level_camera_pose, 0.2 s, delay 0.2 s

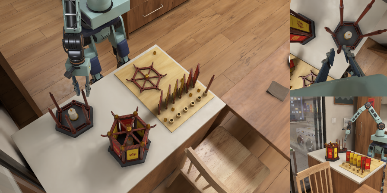R -256 996 632, -1 97 -24, -100 0 6, 34. Base. Camera 1190, 4 85 52, 100 -4 0
R436749408499597476400500506034 B500500500

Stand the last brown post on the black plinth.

R443735409500597476400500502034
